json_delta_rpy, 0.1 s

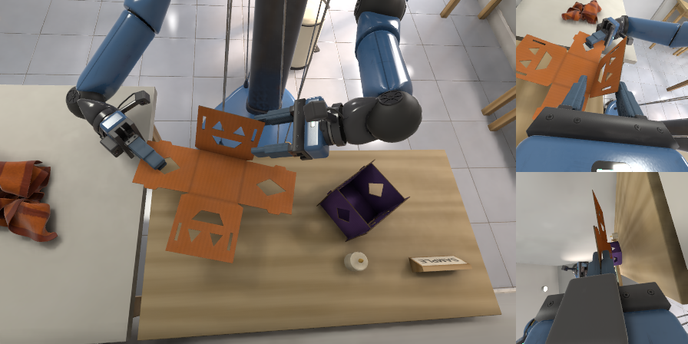R 524 -189 87, 50 86 0, 0 0 -100, 6. L 466 14 171, 1 -84 -53, -99 -9 13, 54. Base. Camera 730 13 620, -39 1 -92, -16 98 8

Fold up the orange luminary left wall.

{"right": {"grip": 0.00}, "left": {"position": {"x": -10.9, "y": 10.8, "z": -8.7}, "rotation": {"roll": 0.5, "pitch": -0.5, "yaw": 3.8}, "grip": 0.82}}
